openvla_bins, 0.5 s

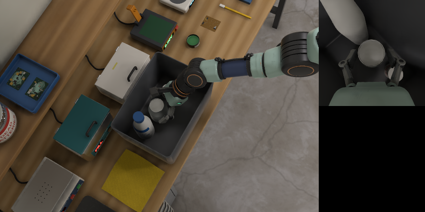R -4 11 1421, -51 48 71, -33 -88 35, 79. Camera 1392, -11 -33 -94

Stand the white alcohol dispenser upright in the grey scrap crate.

138 99 66 128 128 128 210
